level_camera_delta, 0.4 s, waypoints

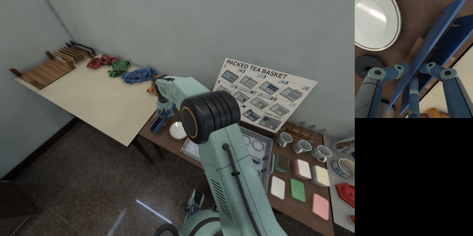R -74 629 423, 0 100 0, -88 0 48, 22, tips 0 -19 147, 16 9 146, -16 10 146. Base. Head 28 58. Camera 698, 0 85 53, 100 0 0

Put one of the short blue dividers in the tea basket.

R500500500500500500490t500506500i496498500m505497500
